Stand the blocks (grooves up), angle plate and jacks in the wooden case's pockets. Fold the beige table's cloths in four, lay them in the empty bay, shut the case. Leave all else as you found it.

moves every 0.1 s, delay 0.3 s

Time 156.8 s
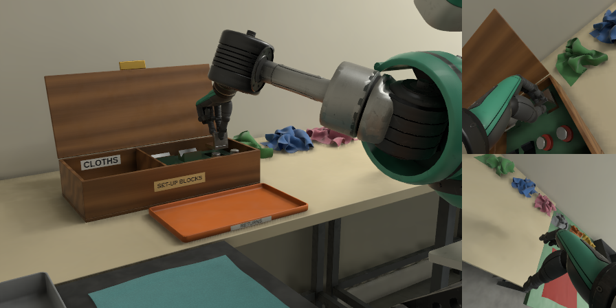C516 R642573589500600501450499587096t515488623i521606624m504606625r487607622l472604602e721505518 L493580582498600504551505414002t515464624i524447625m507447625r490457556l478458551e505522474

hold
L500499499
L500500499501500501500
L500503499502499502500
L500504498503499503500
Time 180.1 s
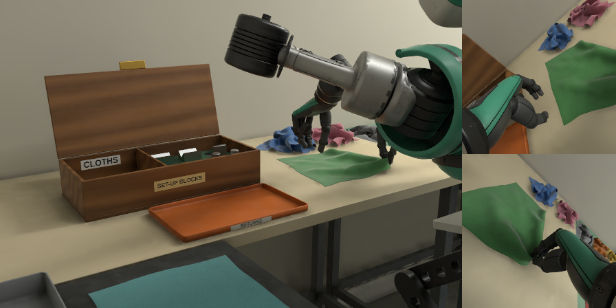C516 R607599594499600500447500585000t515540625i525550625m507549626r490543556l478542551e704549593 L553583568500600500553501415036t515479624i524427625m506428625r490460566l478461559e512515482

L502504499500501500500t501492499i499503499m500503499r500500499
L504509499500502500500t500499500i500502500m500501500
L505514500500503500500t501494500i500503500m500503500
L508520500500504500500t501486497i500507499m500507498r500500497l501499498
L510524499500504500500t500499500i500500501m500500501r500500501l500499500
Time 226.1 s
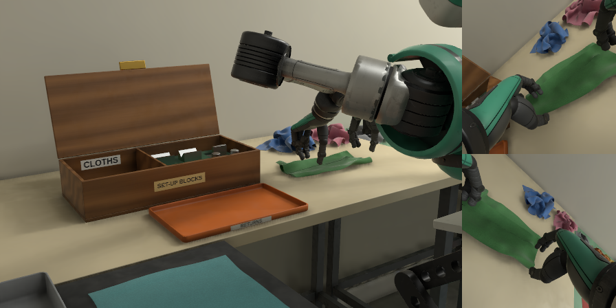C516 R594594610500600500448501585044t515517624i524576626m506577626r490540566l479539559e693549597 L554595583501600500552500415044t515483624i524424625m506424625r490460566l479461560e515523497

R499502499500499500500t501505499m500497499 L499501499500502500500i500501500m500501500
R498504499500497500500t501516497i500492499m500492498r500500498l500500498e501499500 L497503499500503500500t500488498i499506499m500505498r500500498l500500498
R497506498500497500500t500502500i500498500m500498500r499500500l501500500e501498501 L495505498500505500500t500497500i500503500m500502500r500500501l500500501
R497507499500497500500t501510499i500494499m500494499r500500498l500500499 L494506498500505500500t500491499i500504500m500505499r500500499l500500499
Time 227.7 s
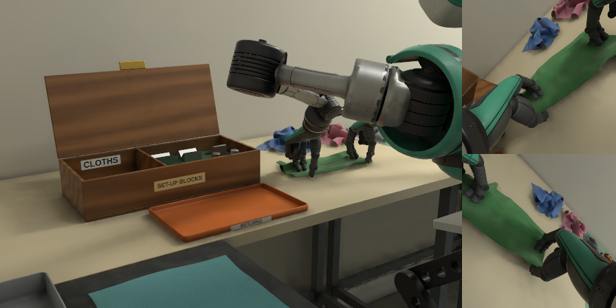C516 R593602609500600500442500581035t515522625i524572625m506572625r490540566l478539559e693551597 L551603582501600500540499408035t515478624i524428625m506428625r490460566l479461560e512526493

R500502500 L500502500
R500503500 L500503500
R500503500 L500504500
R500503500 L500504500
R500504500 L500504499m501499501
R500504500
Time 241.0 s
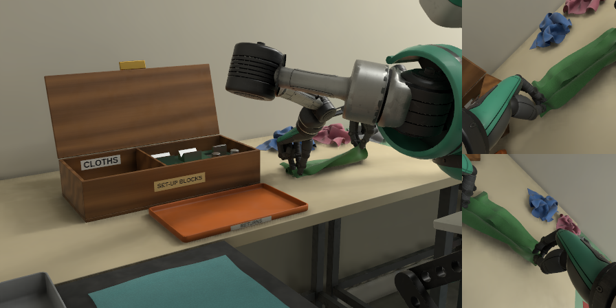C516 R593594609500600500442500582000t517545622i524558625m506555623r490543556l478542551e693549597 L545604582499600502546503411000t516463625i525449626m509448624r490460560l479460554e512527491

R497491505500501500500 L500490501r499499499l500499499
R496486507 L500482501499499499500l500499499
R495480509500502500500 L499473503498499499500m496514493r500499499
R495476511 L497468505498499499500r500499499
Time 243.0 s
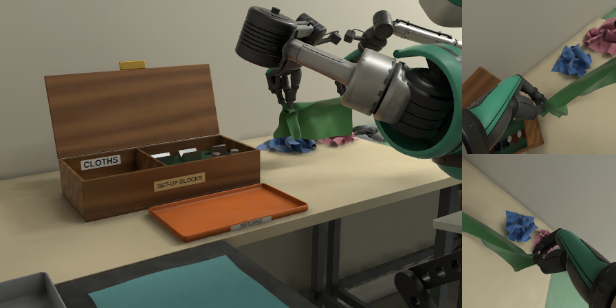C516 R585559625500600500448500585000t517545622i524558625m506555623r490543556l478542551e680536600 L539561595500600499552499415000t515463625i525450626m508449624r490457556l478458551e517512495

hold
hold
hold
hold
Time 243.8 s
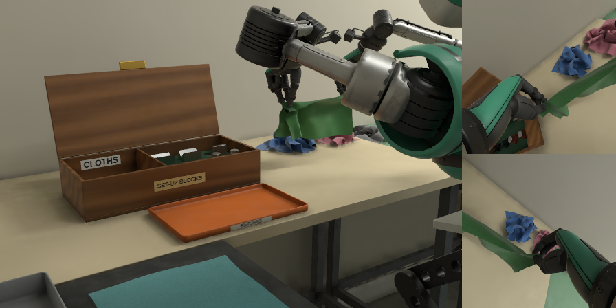C516 R585559625500600500448500585000t517545622i524558625m506555623r490543556l478542551e680535600 L539560595500600499552499415000t515463625i525450626m508449624r490457556l478458551e517512495

hold
hold
hold
hold
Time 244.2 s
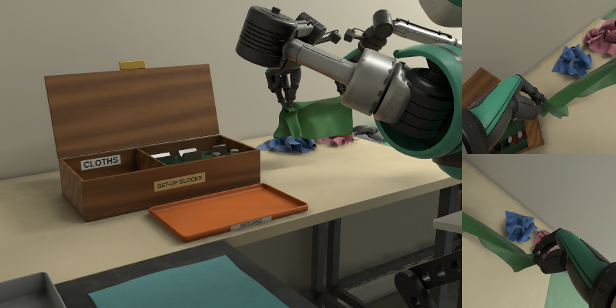C516 R585559625500600500448500585000t517545622i524558625m506555623r490543556l478542551e680535600 L539560595500600499552499415000t515463625i525450626m508449624r490457556l478458551e517512495

hold
R499501501 L499501501
R498503503 L498503503
R496507506 L496507506
R495510510 L495510509
R493515514 L492515513
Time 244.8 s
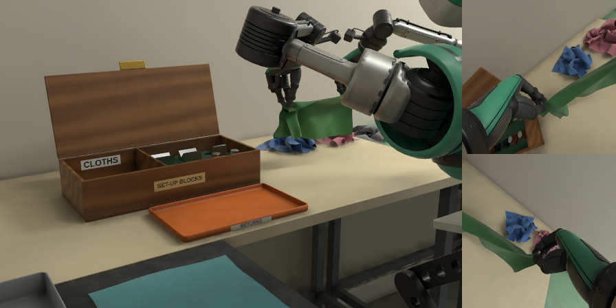C516 R585559626500600500448500585000t517545622i524558625m506555623r490543556l478542551e680536600 L538561595500600499552499415000t515463625i525450626m508449624r490457556l478458551e517512495

R491517516 L491518515
R490520515 L490520516e504505512
R492521513500500500500e495505500 L490520515e505506512
R496523507 L493521512
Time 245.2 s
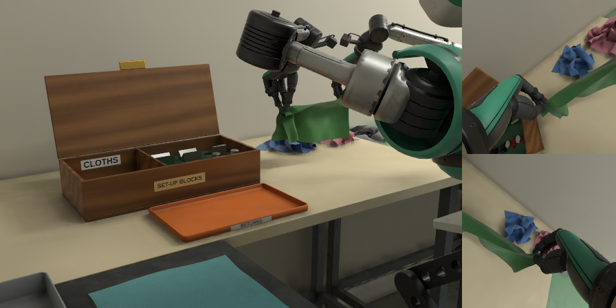C516 R583563629500600500448500585000t517545622i524558625m506555623r490543556l478542551e678537600 L536564599500600499552499415000t515463625i525450626m508449624r490457556l478458551e518514498

R501521500 L497522506
R506523491 L501524498
R509519486 L505522492
R511516481 L509519485
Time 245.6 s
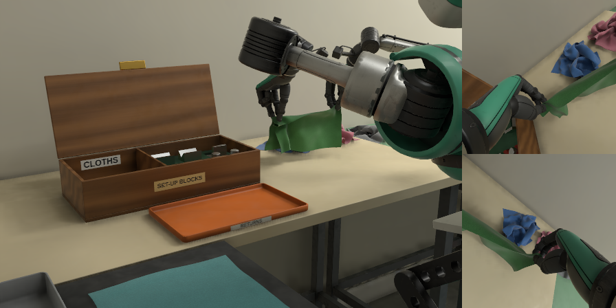C516 R579571635501600500448501585000t517545622i524558625m506555623r490543556l478542551e675540600 L533573605500600499552499415000t515463625i525450626m508449624r490457556l478458551e519517502

R512514479 L512516481
R513514478 L512514479e494500488
R513514479 L513513479
R513514479 L513513479
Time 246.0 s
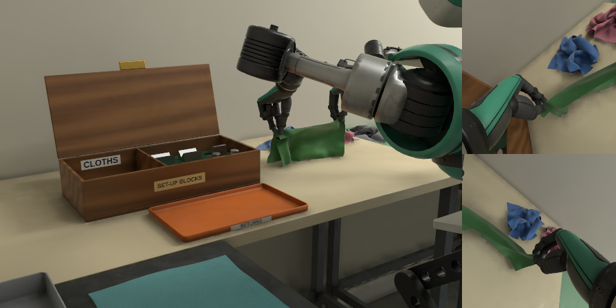C516 R582580630500600500448500585000t517545622i524558625m506555623r490543556l478542551e680544600 L534582603500600499552499415000t515463625i525450626m508449624r490457556l478458551e517520501

R514514479e514501498 L514512479
R514513478e514501497 L513512478
R514511478 L514511478
R514510478 L514510477
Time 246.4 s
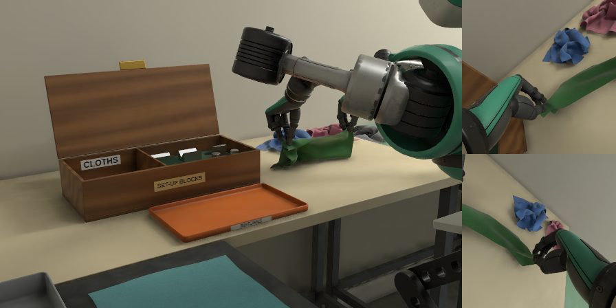C516 R587585621500600500448500585000t517545622i524558625m506555623r490543556l478542551e686546599 L539587594500600500552500415000t515463625i525450626m508449624r490457556l478458551e515521497

R514512477 L514511477
R513511477 L513510477e498500493
R513511478 L514509478
R513511480 L513509479
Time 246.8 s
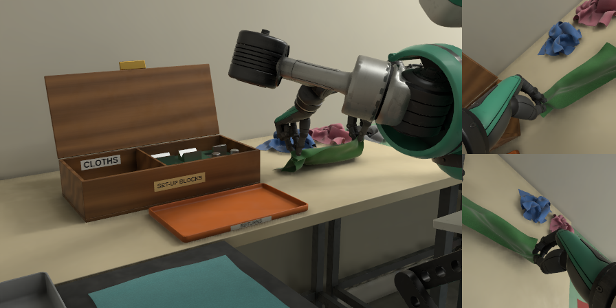C516 R593590613500600500448500585000t517545622i524558625m506555623r490543556l478542551e692547598 L545592585500600500552500415000t515463625i525450626m508449624r490457556l478458551e513522493

R511512483 L512511481
R506514490 L506513489
R501514498 L501513498499499500500
R498511503 L498511502
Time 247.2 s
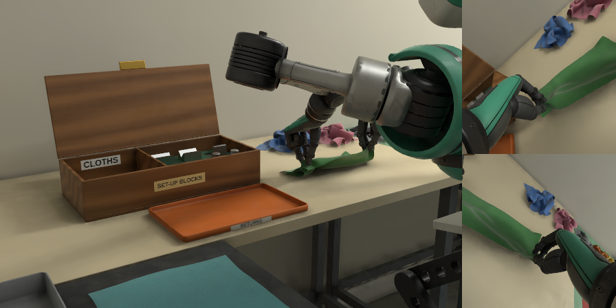C516 R598595604500600500448500585000t517545622i524558625m506555623r490543556l478542551e696549596 L550596576500600500552500415000t515463625i525450626m508449624r490457556l478458551e512523490

R498507503 L499507503
hold
R500501500
hold
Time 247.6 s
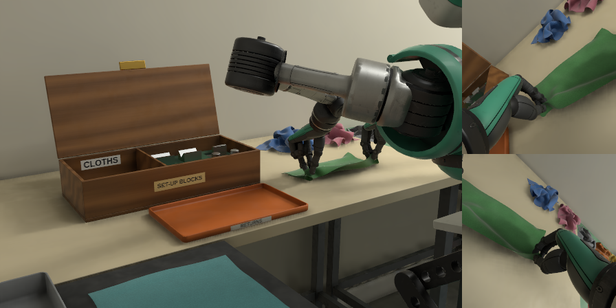C516 R600600602501600500448500585000t517545622i524558625m506555623r490543556l478542551e697552596 L551601574500600499553499415000t515463625i525450626m508449624r490457556l478458551e512525490

L500500500
hold
Rt502522489
Lt504463482m497513492
Rt500512494i498492497m500496497r500499502l500499501 Lt503474489i496509496m498506496r500501502l500501501
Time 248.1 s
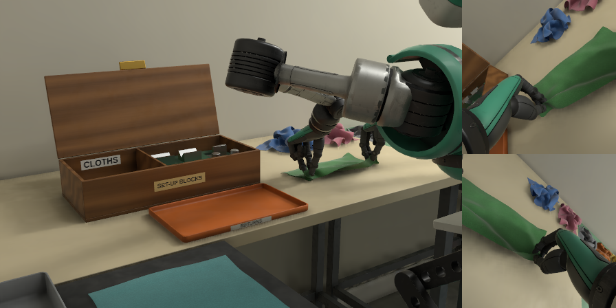C516 R599601602501600500448500585000t517545622i524558625m506555623r490543556l478542551e697552596 L551601574500600499553499415000t515463625i525450626m508449624r490457556l478458551e512526491

Rt499493501i499504500m501507501r500498507l501498505 Lt500496497i500491501m499491500r500502507l501502505
Rt498479503i500512501m501515502r500498506 Lt500513499i500482500m499482501r500502506l500501506
Rt498476502i500514500m501516502l501499507 Lt500517500i500481500m499481501l501501507
Ri500510500m500511501r500500502 Lt500517501i500485499m499486501r500500502
Rt500493500m500504500r500500502 Lt500507500i500494499m500495500r500500502l501501503
Rr500500502 Lr500500502
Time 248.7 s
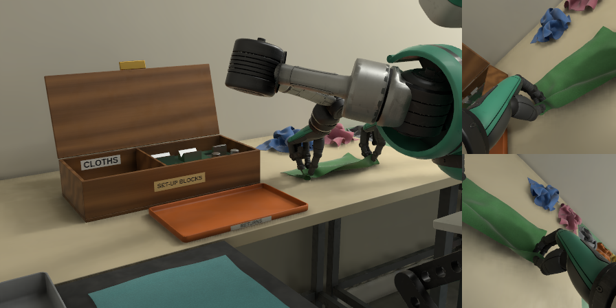C516 R599601602501600500448500585007t516539623i523562625m506561624r490541561l479540555e697552596 L551602574500600499553499415006t515462623i524442626m507441624r490459561l478460555e512526491

Rr500500502 Lm500501500r500500502
Rr500500502 Lr500500502
hold
hold
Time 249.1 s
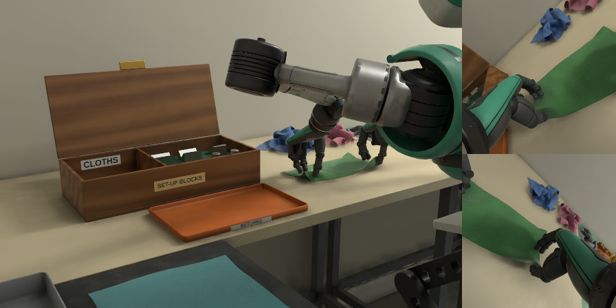C516 R599601602501600500448500585035t515522624i523572625m506572625r490540565l479539559e697552596 L551601574500600499553499415035t515478624i524429625m506428625r490459565l479461560e512526491

R500499499 L500496499
R501497499 L501491499
R501494499 L502482498500501500500
R502491499e501493501 L502477497500502500500e500488493
R502487499 L504478500500506500500
R502485499 L506484503500511500500t500503500i500496500m500496500
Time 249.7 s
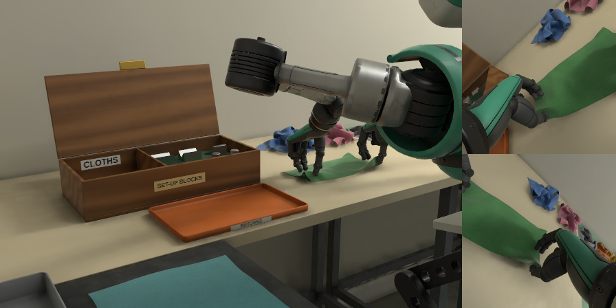C516 R599601602501600500448500585035t515522624i523572625m506572625r490540566l479540559e697552596 L551600574500600499553499415035t515478624i524429625m506428625r490460566l479461560e512525490

R503485500 L506491506500515500500t500509500i500491500m500491500
R504486501500499500500 L506496507501516500500t500510500i500490500m500490500
R505487503500498500500 L507499507501517500500
R506489506500497500500 L507499507500517500500
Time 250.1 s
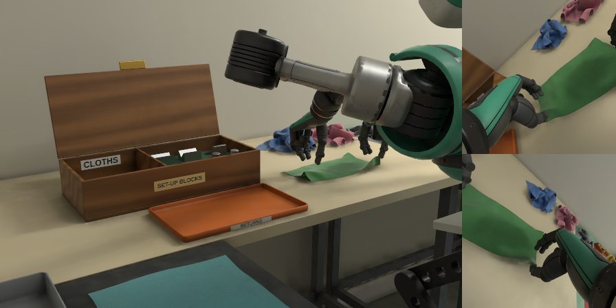C516 R600596602500600500448500585035t515522624i523572625m506572625r490540566l479540559e697549596 L553592574500600499546499411036t515478624i524428625m506428625r490460566l479461560e512521488

R508491508499496500500 L506498507500517500500
R509493510500496500500 L507498508500517500500e499498500
R510494511500496500500 L507498508501517500500e500498501
R510494511500496500500 L507498508501518500500e500498502
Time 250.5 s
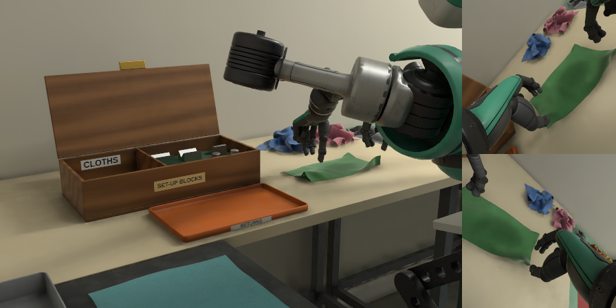C516 R602591603500600500446500584035t515522624i523572625m506572625r490540566l479540559e700547595 L556591577500600499524499403055t515488624i524418625m506418625r490460566l479461560e511522486

R511494512500495500500 L506499507501518500500
R511494512500495500500 L507499507500517500500
R510494512500495500500 L507499507500517500500
R510494511500495500500 L507498508500517500500
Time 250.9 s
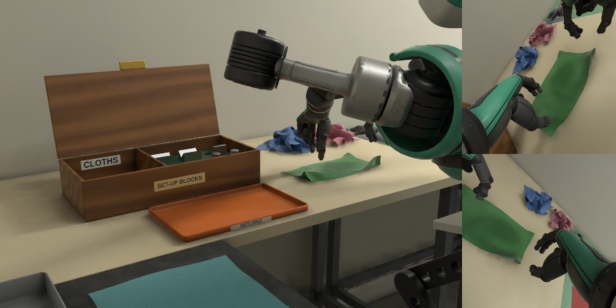C516 R606589607500600500441500581035t515522624i523572625m506572625r490540566l479540559e706546593 L558591580499600499500499400055t515488624i524418625m506418625r490460566l479461560e511522487

R510494511500496500500 L507498508501517499500
R510494511500496500500 L507498508500517499500
R510494512500495500500 L507499507500517500500e502504509
R511494512500495500500 L507499507500518500500e503504511
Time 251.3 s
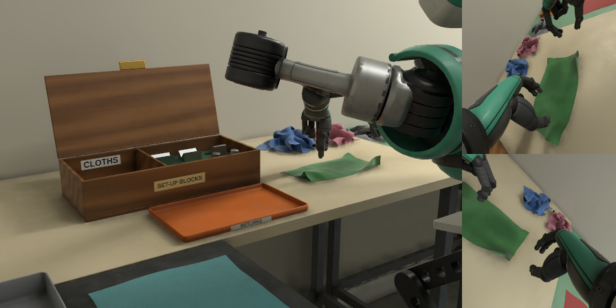C516 R610586612501600500436500576035t515522624i523572625m506572625r490540566l479540559e711544591 L561590583499600499476499403055t515488624i524418625m506418625r490460566l479461560e512522489

R511494512500495500500 L507499507501518500500
R510494511500496500500 L507499507501517500500
R509494511500496500500 L506499507500517500500
R510494512500495500500 L506499508500517500500
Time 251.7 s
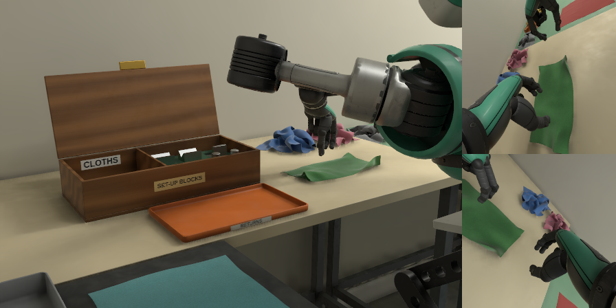C516 R614584617501600500431500572035t515522624i523572625m506572625r490540566l479540559e715543588 L564590586500600499453499412055t515488624i524418625m506418625r490460566l479461560e513524493

R511494512500495500500 L507499508500518500500
R510494511500495500500 L507499507500517500500
R509495510500496500500 L506499506500515500500
R507496508500497500500 L504499505501511500500
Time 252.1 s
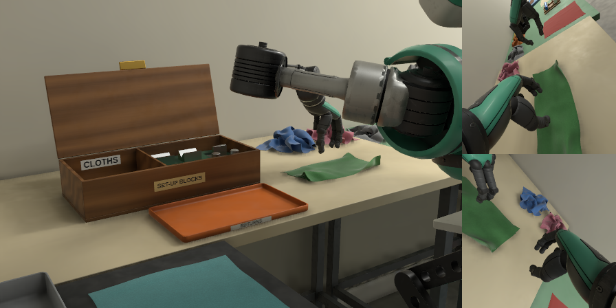C516 R618582621501600500426500568035t515522624i523572625m506572625r490540566l479540559e719542586 L567590589500600499434499425055t515488624i524418625m506418625r490460566l479461560e514528498

R505497505 L503499503501508500500
R503498502500499500500 L502499502500505500500
R501499501
hold
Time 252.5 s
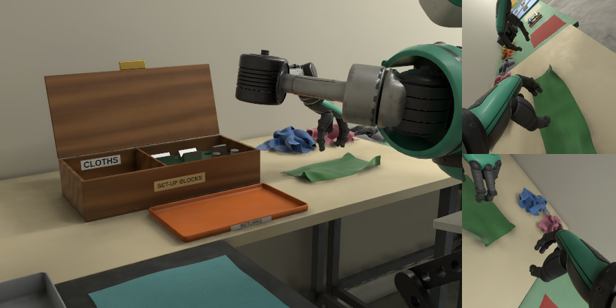C516 R622580625501600500423501563035t515522624i523572625m506572625r490540566l479540559e721541584 L569589592500600500419500441055t515488624i524418625m506418625r490460566l479461560e516532503

R500500500
hold
hold
L500502499t500499500i500501500m500501500e500497500
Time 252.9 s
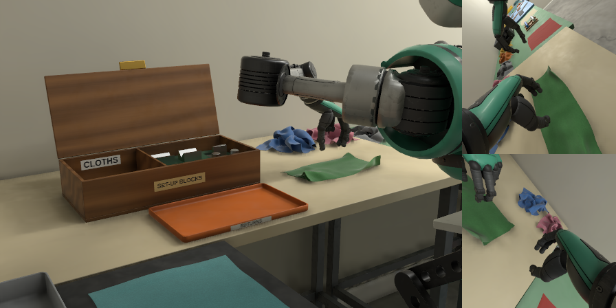C516 R622579626501600500422501563035t515522624i523572625m506572625r490540566l479540559e721541584 L570589593500600500417500444055t515488624i524418625m506418625r490460566l479461560e516533504

L501505499
L502510499
L502514500501501499500
L502517499
L502517499
L502517499500501500500
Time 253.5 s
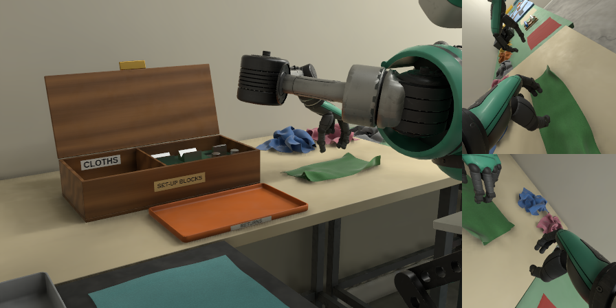C516 R622579626501600500422501563035t515522624i523572625m506572625r490540566l479540559e721541584 L570591592500600500417500444054t515487624i524419625m506419625r490460566l479461560e516533504

L501517500
L500513500
L500508500
hold
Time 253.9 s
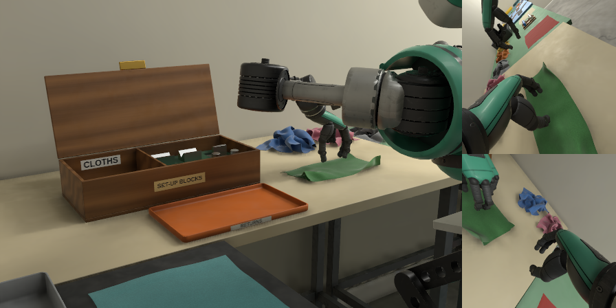C516 R622579626501600500422501563035t515522624i523572625m506572625r490540566l479540559e721541584 L571598592501600500416501446054t515487624i524419625m506419625r490460566l479461560e516537505

hold
hold
L501501499
L501503500
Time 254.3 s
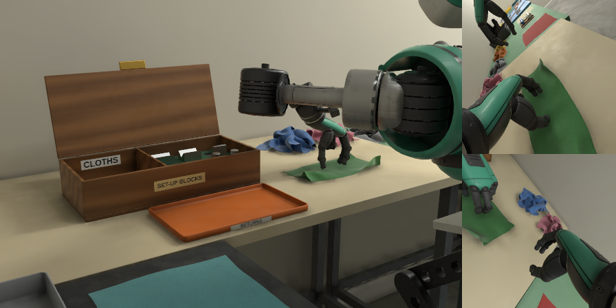C516 R622579626501600500422501563035t515522624i523572625m506572625r490540566l479540559e721541584 L571602592501600500416501446054t515487624i524419625m506419625r490460566l479461560e517539505

L500504500
L500504500
L500504499
L500505499
L500505500
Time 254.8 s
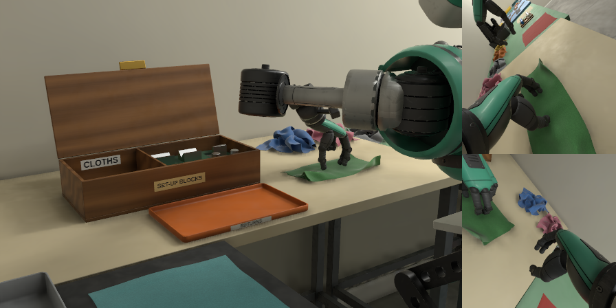C516 R622579626501600500422501563035t515522624i523572625m506572625r490540566l479540559e721541584 L571603592501600500416501446054t515487624i524419625m506419625r490460566l479461560e517539505

L500505500
Lt500500501
hold
Lt500495500i500505500m500505500
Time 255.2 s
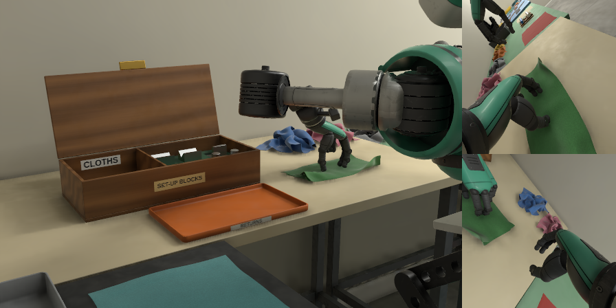C516 R622579626501600500422500563035t515522624i523572625m506572625r490540566l479540559e721541584 L571604592501600501416501446054t515488624i524419625m506419625r490460566l479461560e517540506

Lt500495500
Li500505500m500505500
Lt500495500i500505500m500505500
Li500505500m500505500
L500504499i500505500m500505500
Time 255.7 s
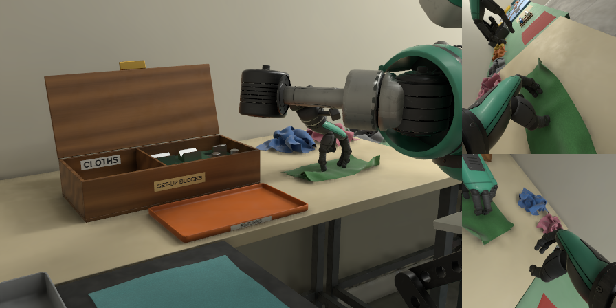C516 R622579626501600500422500563035t515522624i523572625m506572625r490540566l479540559e721541584 L571604592500600500416500446050t515487624i524422625m506422625r490460566l479461560e517540506

Lt500495500i500505500m500505500
Lt500495500i500505500m500505500
Lt500494500i500505500m500505500
Li500505500m500505500
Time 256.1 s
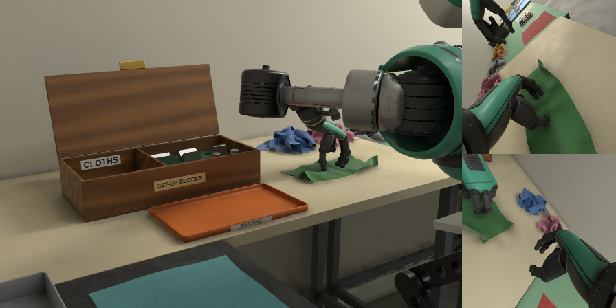C516 R622579626501600500422500563035t515522624i523572625m506572625r490540566l479540559e721541584 L571604592500600500416500446043t515486624i524427625m506428625r490460566l479461560e517540506

Lt501494500i500505500m500505500
Lt501494500i499505500m500505500
Lt501494500i499505500m500505500
L500505500t501494500i500506500m500505500
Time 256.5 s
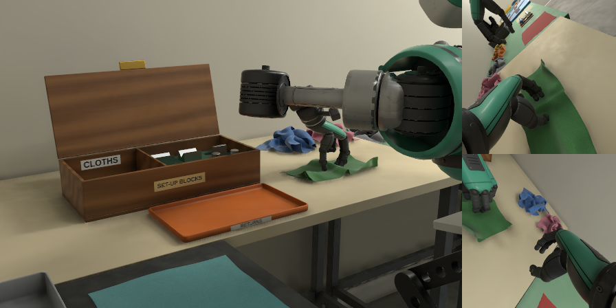C516 R622579626501600500422500563035t515522624i523572625m506572625r490540566l479540559e721541584 L571604592500600501416500446035t514483624i524433625m506434625r490460566l479461560e517540506

Lt500494500i500506500m500505500
Lt500494500i500506500m500505500
L499505499t500494500i500506500m500505500
Lt500494500i500506500m500505500
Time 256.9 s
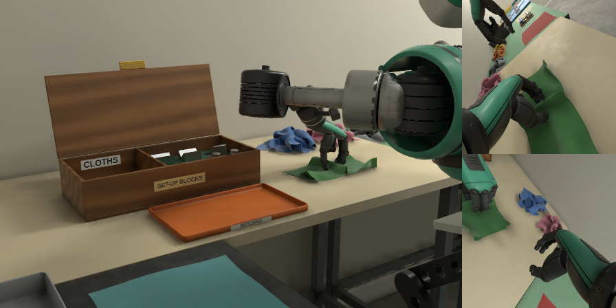C516 R622579626501600500422500563035t515522624i523572625m506572625r490540566l479540559e721541584 L571604592500600501416501446025t515479624i524438626m506439626r490460566l479461560e517540506

L499504499t500494500i500507500m500506500
L499504499500500500500t500494500i500507499m500506500
L499505499t501493499i500508498m500506499
Lt501491498i498506498m500504498
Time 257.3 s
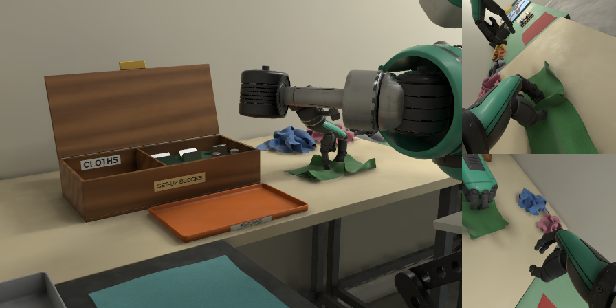C516 R622579626501600500422500563035t515522624i523572625m506572625r490540566l479540559e721541584 L571604592501600501416501446013t515473625i524444626m506445626r490460566l479461560e517540506

Lt502476492i496512495m499510494r500500498l500500498
Lt504464485i494517492m498516490r500500497l500500497
L500504499t505462482i494519491m498517489l501500497
Lt505464483r500500497l501500497
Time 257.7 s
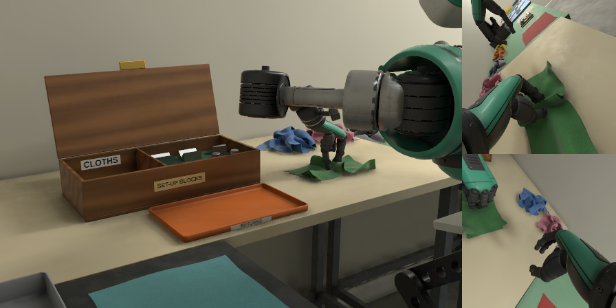C516 R622579626501600500422500563035t515522624i523572625m506572625r490540566l479540559e721541584 L571604592501600501416501446006t515471625i525450626m506449626r490460566l479461560e517540505

Lr500500497
Li495517491m498517490l500500498
Lt505464483r500500497l500500498
Lm498518489l500500498
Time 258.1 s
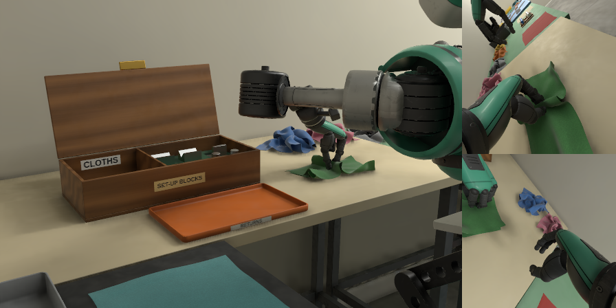C516 R622579626501600500422500563035t515522624i523572625m506572625r490540566l479540559e721541584 L571604592501600501416501446000t515467624i522453625m506451625r490460562l479461557e517540505

L500503499r499499497l500499498
L500500499l500499498
L500495499
L500489500r500499499l500499499
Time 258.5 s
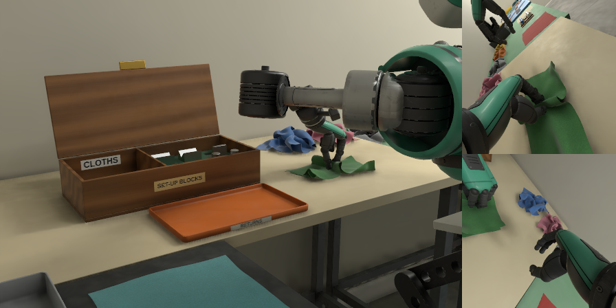C516 R622579626501600500422500563035t515522624i523572625m506572625r490540566l479540559e721541584 L571604592500600501416501446000t515467624i523453625m506450625r491460559l479461554e517540505

L500481500l500499499
L500476500r500499499
L500474499r500499499l500499499
L500474499e500487499
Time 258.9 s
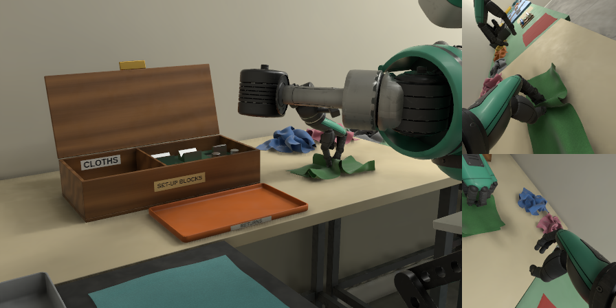C516 R622579626501600500422501563035t515522624i523572625m506572625r490540566l479540559e721541584 L571601592501600501416501446000t515467624i524453625m506451625r490459557l478459552e516539505

L500475499t505463483r500499499e500487499
L500475500e501488500
L500475499499501500500e501490500
L500474499m498519489
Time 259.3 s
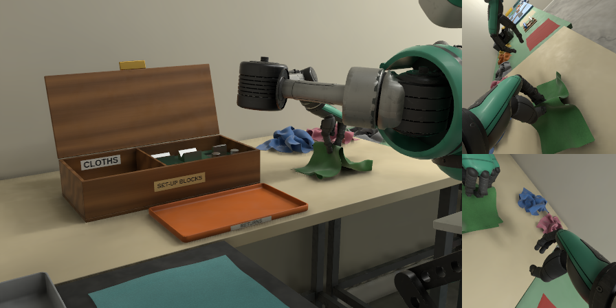C516 R622579626501600500422501563035t515522624i523572625m506572625r490540566l479540559e721541584 L571591592500600501416501446000t515467624i524453625m506451625r490458556l478458551e516535504

L500475499
L499474500
L499475500t505463482
L500475500m498519488
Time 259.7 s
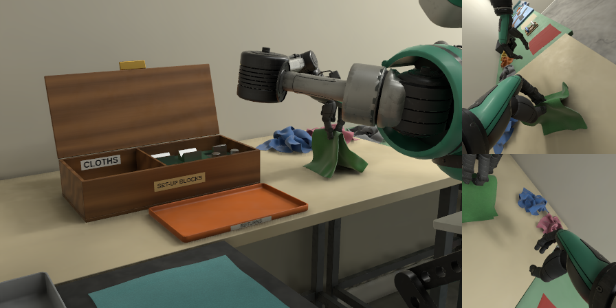C516 R622579626501600500422501563035t515522624i523572625m506572625r490540566l479540559e721541584 L571581592500600500416500446000t515466624i524452625m506450626r490457555l478458551e516531504

L500478500
L500483499e502490500
L500488499
L500493499
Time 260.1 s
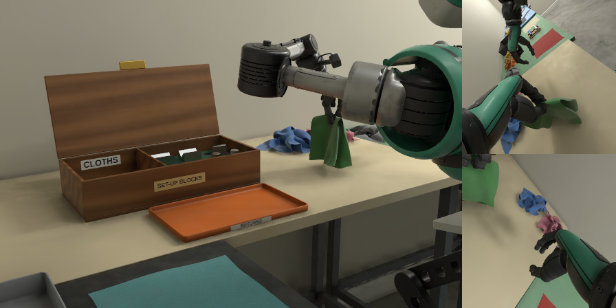C516 R622579626501600500422501563035t515522624i523572625m506572625r490540566l479540559e721541584 L570571592500600500416500446000t515466624i524452625m506451626r490457555l478458551e517528504

L500497500
hold
hold
hold
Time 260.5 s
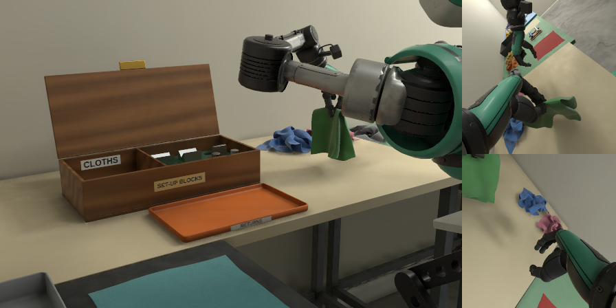C516 R622579626501600500422501563035t515522624i523572625m506572625r490540566l479540559e721541584 L570567591500600500416500446000t515466624i524452625m506451626r490457555l478458551e517525503

hold
hold
hold
hold
